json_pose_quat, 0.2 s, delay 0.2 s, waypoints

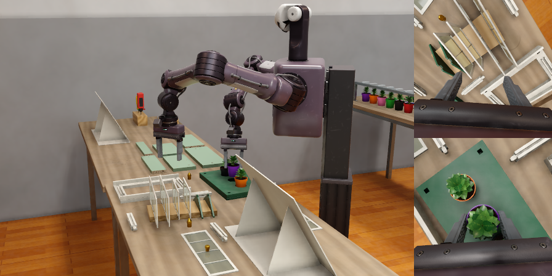R 316 -100 88, -3 34 -94, 100 9 0, 53. L 505 199 212, 0 0 -100, 97 -25 0, 74. Base. Camera -29 1832 732, 22 -94 -26, -97 -23 -1
{"right": {"position": [0.316, -0.100, 0.088], "rotation": [0.129, -0.663, -0.728, -0.116], "gripper": 0.053}, "left": {"position": [0.505, 0.199, 0.212], "rotation": [0.000, 0.789, 0.614, -0.001], "gripper": 0.074}, "base": [0.000, 0.000, 0.000]}

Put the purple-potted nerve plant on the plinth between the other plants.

{"right": {"position": [0.316, -0.100, 0.082], "gripper": 0.052}, "left": {"position": [0.505, 0.200, 0.212], "rotation": [0.001, 0.791, 0.612, 0.002]}, "base": [0.000, 0.000, 0.001]}
